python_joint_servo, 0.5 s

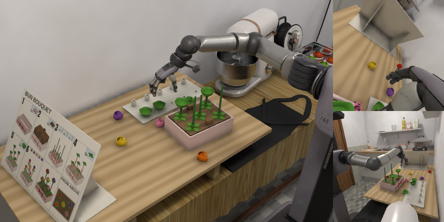R joints 103 109 88 99 -101 -65 15, 380 -537 306, 0 0 -100, 92 -39 0, 72, tips 13 -3 105, 20 81 105, 6 81 106, -8 34 56. Torso joints 703. Base. Camera 1229 434 1167, -53 -60 -59, -76 65 2
arm.servo_j([1.792, 1.902, 1.538, 1.736, -1.770, -1.131, 0.257])
arm.gripper.move(0.072)
arm.move_thumb(0.013, -0.003, 0.105)
arm.move_index(0.020, 0.081, 0.105)
arm.move_middle(0.006, 0.081, 0.106)
arm.move_ring(-0.008, 0.034, 0.056)
torso.move(0.703)
base.move(0.000, 0.000, 0.000)

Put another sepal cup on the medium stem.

arm.servo_j([1.744, 1.951, 1.323, 1.501, -1.829, -0.863, 0.329])
arm.move_middle(0.005, 0.082, 0.106)
base.move(0.000, 0.000, 0.001)
